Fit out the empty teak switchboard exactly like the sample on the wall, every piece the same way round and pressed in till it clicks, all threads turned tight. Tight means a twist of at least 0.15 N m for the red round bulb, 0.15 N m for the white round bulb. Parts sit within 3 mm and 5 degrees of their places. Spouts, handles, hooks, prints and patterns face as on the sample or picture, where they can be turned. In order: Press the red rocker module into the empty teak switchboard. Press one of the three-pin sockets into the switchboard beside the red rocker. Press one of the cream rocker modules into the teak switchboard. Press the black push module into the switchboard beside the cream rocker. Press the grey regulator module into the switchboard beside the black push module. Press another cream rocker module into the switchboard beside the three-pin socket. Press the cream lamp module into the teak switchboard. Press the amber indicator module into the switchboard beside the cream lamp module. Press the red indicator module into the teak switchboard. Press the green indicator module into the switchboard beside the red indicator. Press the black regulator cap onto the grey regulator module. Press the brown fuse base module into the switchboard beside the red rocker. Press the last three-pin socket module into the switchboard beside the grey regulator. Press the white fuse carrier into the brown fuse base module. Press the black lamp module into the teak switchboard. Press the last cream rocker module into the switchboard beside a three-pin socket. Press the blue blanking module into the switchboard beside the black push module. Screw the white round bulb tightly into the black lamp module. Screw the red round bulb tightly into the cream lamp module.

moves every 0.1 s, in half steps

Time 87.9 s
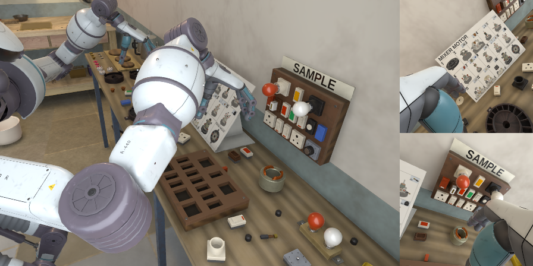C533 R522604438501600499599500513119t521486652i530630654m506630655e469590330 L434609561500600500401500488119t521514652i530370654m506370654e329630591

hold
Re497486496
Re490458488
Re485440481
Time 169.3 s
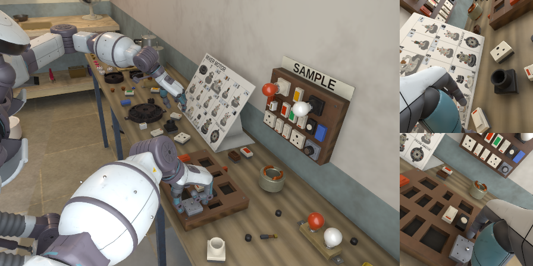C533 R502655397500600500589500546034t521521653i521598655m508555592e439601276 L478655543511596527408500540034t521480654i521404655m509446593e346597590

R500474500i500497500m500500501
R500482500t500502500i500498500
R500492500t500505500i501496500
Rt500508500i501493500
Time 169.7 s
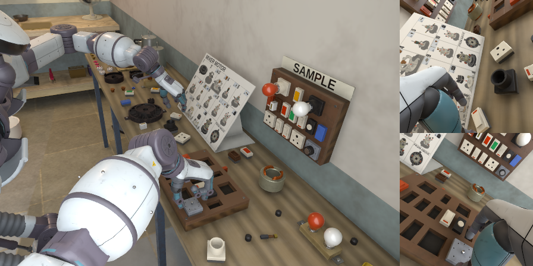C533 R502651397500600500589500546032t521523653i521596655m508554593e439600276 L478655543511596527408500540034t521480654i521404655m509446593e346597590

Rt500511500i501490500
Rt500510500i501489500
Rt500510500i501488500
Rt500502500i501495500
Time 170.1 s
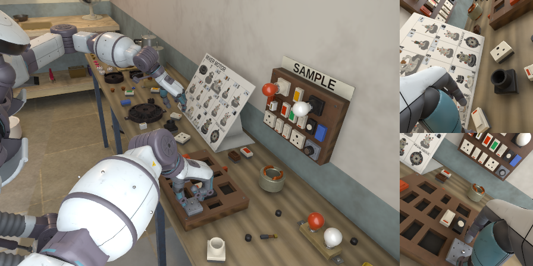C533 R502651397500600500589500546014t522535653i523583655m508554593e439600276 L478655543511596527408500540034t521480654i521404655m509446593e346597590

Rt500503499i500496499m500500499
Rt500499500i500499500m501500500
Rt500503500i500496500m500499500
Rm500500501
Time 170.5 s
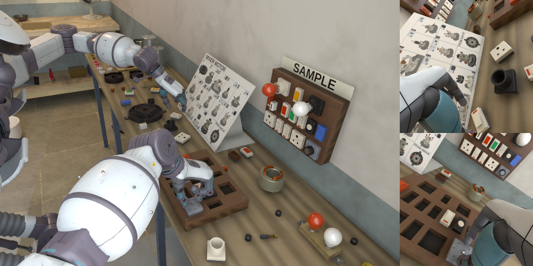C533 R502651397500600500589500546009t522537653i523578655m509554593e439600276 L478655543511596527408500540034t521480654i521404655m509446593e346597590

Rt500501500i500499500
Rt500506499i501495499m500500498
Rt500501500i500499500m500500499
Rt500501500i500499500
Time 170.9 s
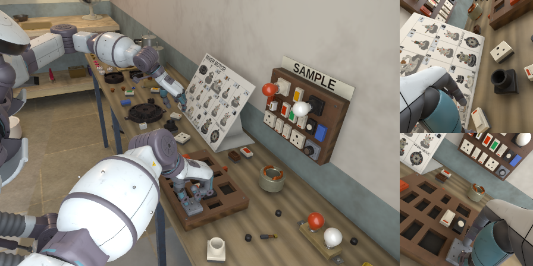C533 R502651397500600500589500546004t522540653i524575654m509554592e439600276 L478655543511596527408500540034t521480654i521404655m509446593e346597590

Rt500505499i501495499m500500498
Rt499500500i500500501m500500501
R501500498t500505499i501495499m500500499
Rt499497501i499503501m500500502
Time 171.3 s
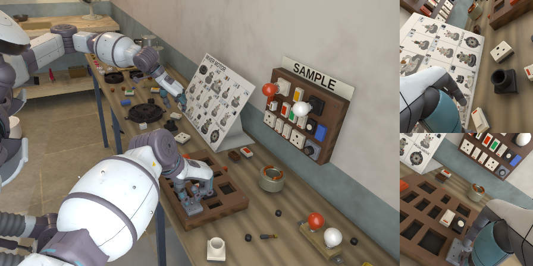C533 R502651397500600500589500546000t522543652i524572654m509554592e439600276 L478655543511596527408500540034t521480654i521404655m509446593e346597590

Rt500498501
Ri499504501
R500502500
R500504500
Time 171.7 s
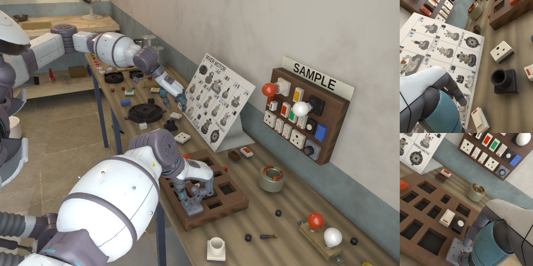C533 R502652397500600500589500546004t521540653i524576655m509554593e439601275 L478655543511596527408500540034t521480654i521404655m509446593e346597590

R500512500
R500520500
R498530499
R501536498
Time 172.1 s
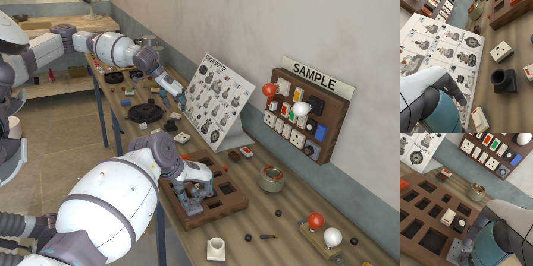C533 R502653397501600500589499546004t521540653i524575655m509554593e438601275 L477655543512596527408500540034t521480654i521404655m509446593e346597590

R501542498
R498544499499500502500
R500546500i500502500
Rt501498500i500503500
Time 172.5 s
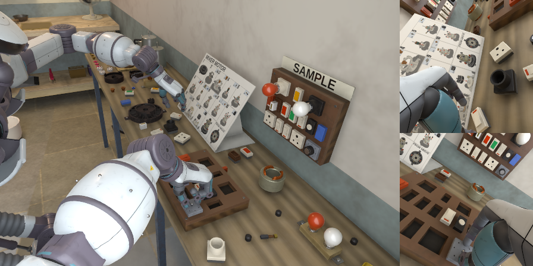C533 R502654397501600501589499545004t521541653i524576655m509554593e438601275 L477655543512596527408500540034t521480654i521404655m509446593e347597590

R501536498t501496500i500504500
R500524500
R500508500t501492501i499508501
R500494500t501487501i498513501
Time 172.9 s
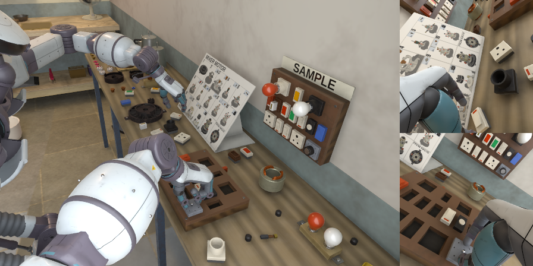C533 R502654397500600500589500545009t521537653i524578654m509554593e438601275 L478655543511596527408500540034t521480654i521404655m509446593e346597590

R500492500t501485501i498516501
Rt500493500i499509500
Rt499500500i500501500
Ri500496500
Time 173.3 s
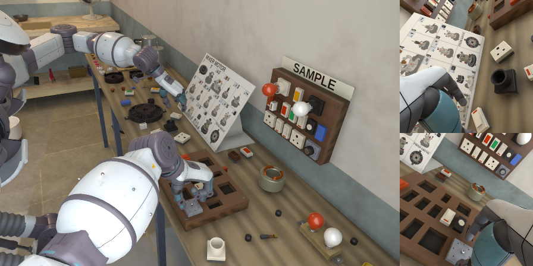C533 R502653397500600500589500546024t521527653i522590655m509554593e438601275 L478655543512596527408500540034t521480654i521404655m509446593e346597590

R500500500
hold
Rt500501500 L500504500
L498510499
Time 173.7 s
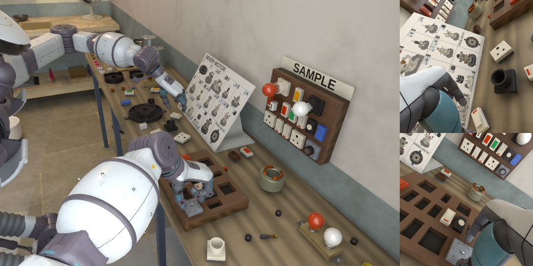C533 R502653397500600500589500546021t521529653i522587655m509554593e438601275 L478656543511596527408500540034t521480654i521404655m509446593e346597590

L496518498501498498500
L498524499
L498530499
L501532498
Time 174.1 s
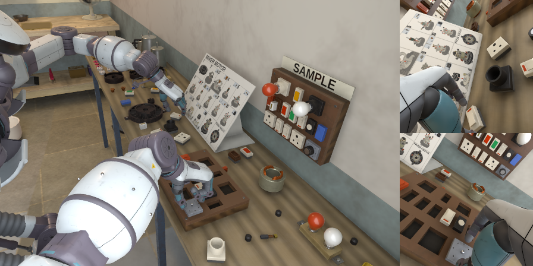C533 R502653397500600500589500546021t521529653i522587655m509554593e438601275 L477661543512595527408500539034t521480654i521404655m509446593e346599590

L501528498t500493500i500504500
L500520500t500492500i500506500
L497514501
Lt500495500i501506500
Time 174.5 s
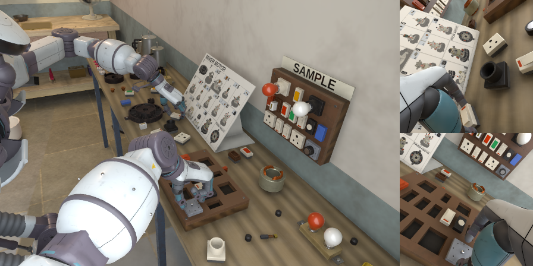C533 R502653397500600500589500546021t521529653i522587655m509554593e438601275 L477665543512595527408500539026t521473654i522408655m509446593e346601590

L500502500t501498499i501504499
Lt501493498i501509498m500500498
Lt501487497i501513497m500501496
Lt501485497i501514497
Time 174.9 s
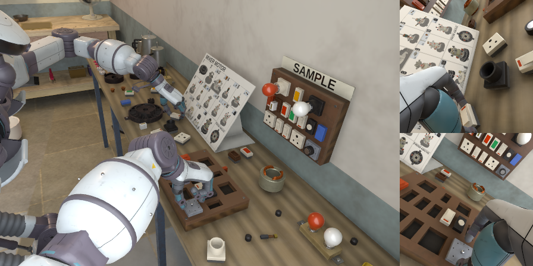C533 R502653397500600500589500546021t521529653i522587655m509554593e438601275 L477665543512595527408500539024t521473653i522411654m509446590e346602590

R500498500t500499500i500501500 L500498500i502513498m500500496
R501490498500502500500t500495500i499505500 L500490500m500500496
R506480492500504500500 L501476498m500500496
R518482469500514500500 L500450491500506500500m500500496e500474500
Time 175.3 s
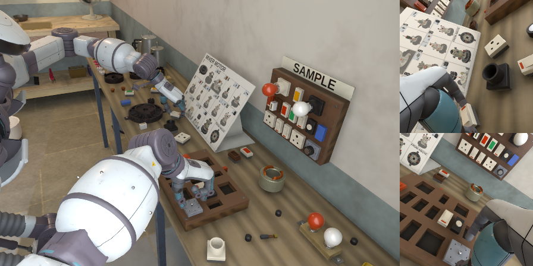C533 R503650396500600500590500544027t521525653i522591655m509554593e438601275 L477662542512595527408500539023t521472653i522411655m509446585e346601590

R532490442500526500500i500501500 L501426478499512502500e505462498
R548498412500542500500 L500422450499530502500m500500496
R558498394500552500500 L503438418500548500500
R558504394500552500500e470514484 L502472392502564501500m500499497
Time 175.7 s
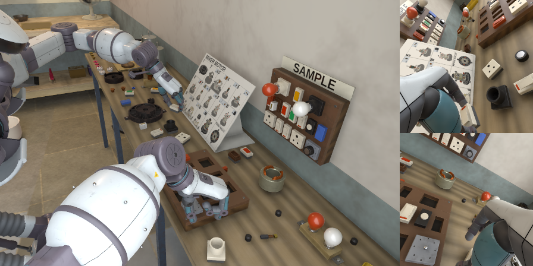C533 R513649377500600501599500515028t521524653i522592655m509554593e432601272 L478648530519595524421500561023t521472653i522411655m509446581e349595590

R551502411498544499500e479512488 L505490375499574502500e560500487
R535508441498528499500 L505500365499580502500e575508483
R519510467498516499500 L506498363499582502500m500499498e589516476
R506512487 L506504363499582502500e602524469
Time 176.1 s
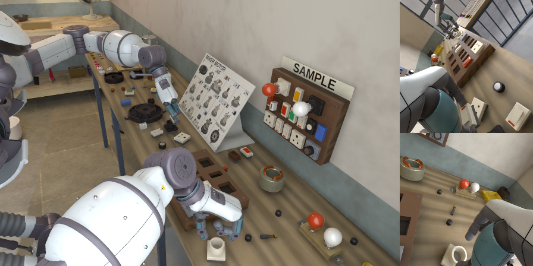C533 R519651367500600501600500497028t521524653i522592655m509554593e428603270 L479647506527595513458499591024t521472653i522411655m509445580e363596587

L508502364499584502500e613526458
L508504364499584502500e622530447
L507504361499584502500e627530436
L507504361499582502500e633528421
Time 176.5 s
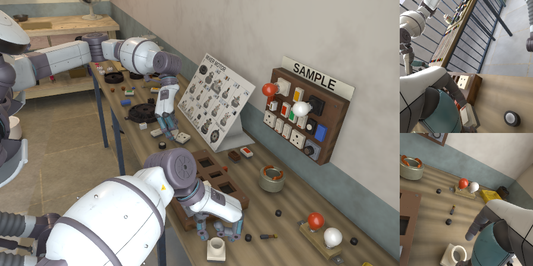C533 R519651367500600500600500496028t521524653i522592655m509554593e428603270 L480647475529595494523499597024t521472653i522411655m509444578e387601576

L509502362499582502500e635524407
L511502363501582503500e636520392
L512500365499580502500e630512380
L510502375502572501500e616508377
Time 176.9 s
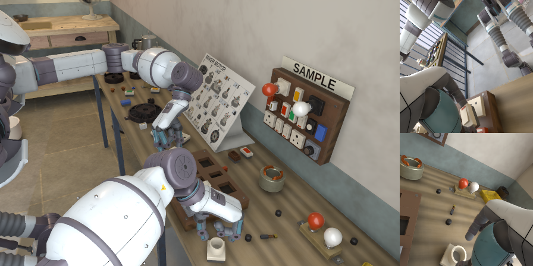C533 R519651366500600500600500496028t521524653i522592655m509554593e428603270 L482647447520595478572500569024t521472653i522411655m509444578e414605555

L507504391502562501500e595506385
L504510423500544500500e564504415
L502518455500526500500
L502524486
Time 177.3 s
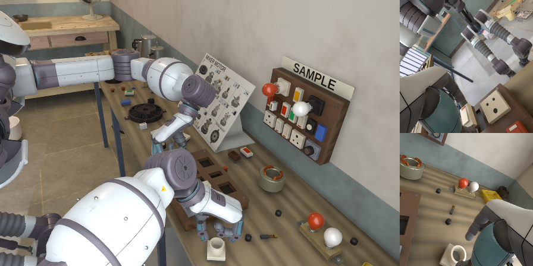C533 R519651366500600500600500497028t521524653i522592655m509554593e428603270 L482649433514596474588500547024t521472653i522411655m509444578e428607537

L499526497501504498500
L499518502
L500506500500500500500
hold
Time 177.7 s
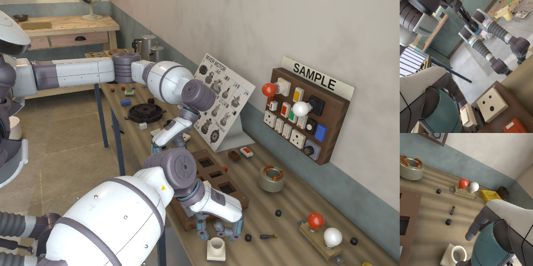C533 R519651367500600500600500497028t521524653i522592655m509554593e428603270 L482653432513596474589500546024t521472653i522411655m509444578e429609536

Lt502486498
hold
L502502501
L502504501497498501500
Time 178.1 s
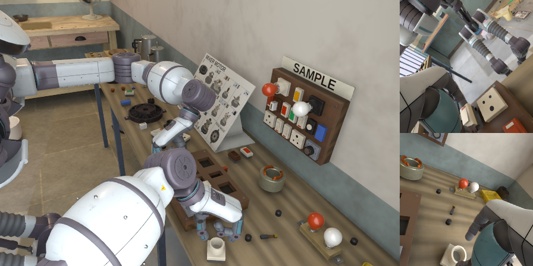C533 R519651367500600500600500497028t521524653i522592655m509554593e428603270 L483653432513596474589500546024t522472653i522410655m509444578e429609536

L502506501
L502508501
L500512500
L500514500
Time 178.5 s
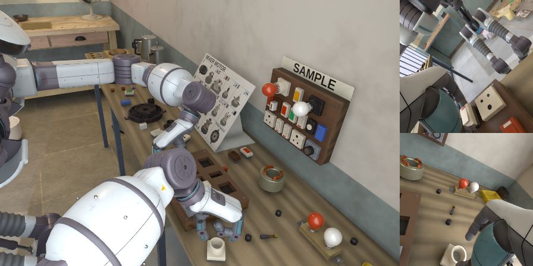C533 R519651366500600500600500497028t521524653i522592655m509554593e428603270 L483655432513595473589501547024t522472653i522410655m509444578e428611537

L500514500
L500510500t501490498i501510498
Lt500497500i500503500
Lt500501500i500499500
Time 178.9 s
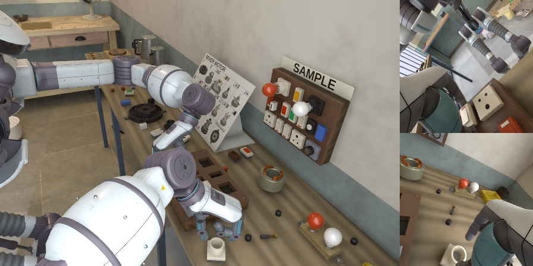C533 R519651367500600500600500497028t521524653i522592655m509554593e428603270 L483656432513595473589501547025t521473653i522410655m509444578e428612537

hold
Lt500501500i500499500
Li500499500
Lt501503500i500497500
Lt501505500i500495500
Lt501506500
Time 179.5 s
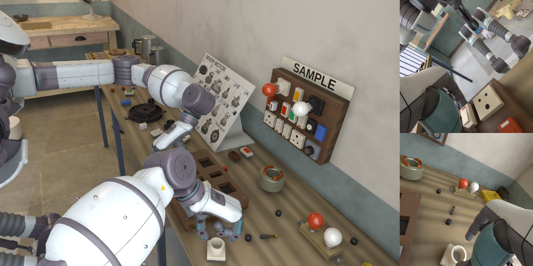C533 R519651366500600500600500497028t521524653i522592655m509554593e428603270 L483656432513595473589501547029t521475653i522407655m509444578e428612537

L500504500i500496500
Lt501504500i500501500
L502502501t502504500
L502498501e500494500
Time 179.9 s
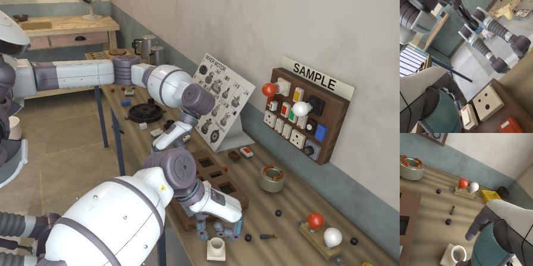C533 R519651366500600500600500497028t521524653i522592655m509554593e428603270 L483656432513595473589501546033t521478653i522405655m509444578e428612537

L502488501e503486497
L500476500t501501501e503484499
L500476500t499499500m500501506e503486499
L501482498502500501500t499498500i500502500m499501515
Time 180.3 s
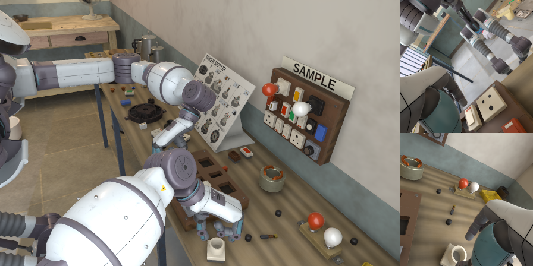C533 R519651367500600500600500497028t521524653i522592655m509554593e428603270 L483653432513595473589501546035t523480653i522406655m509445579e428609537

L502490496516500509500t499495500i500505500
L503496493530500516500t499492500i500508500
L504498486538500517500t500489500i501510500e540450430
L503500488538500517500t499489500i501511500e535452430
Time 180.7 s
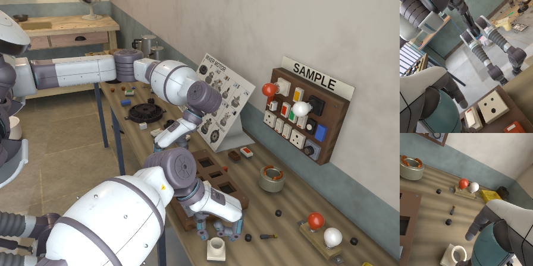C533 R519651367500600500600500497028t521524653i522592655m509554593e428603270 L483652432505599489588501547023t521473653i522413655m508446593e434603528

L502498495526500511500t500490500i501511500
Lt500491500i501505500
L499502502t500497500i500504500
L500504500t500497500i500502500
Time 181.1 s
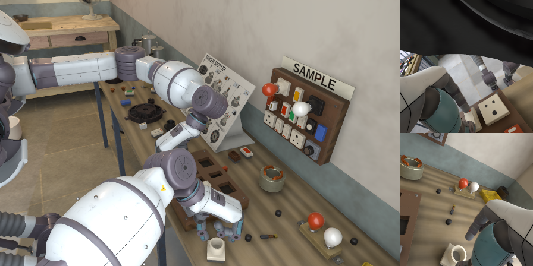C533 R519651366500600500600500497028t521524653i522592655m509554593e428603270 L483652432500600500588500547008t522463653i524422655m508446593e437599522

L501510498t500499499i500503499m500500499
L501518498t500494498i501508498m500500497
L500522500t499500500i500499500m501500500
L499528502t500496499i500503499m500500499
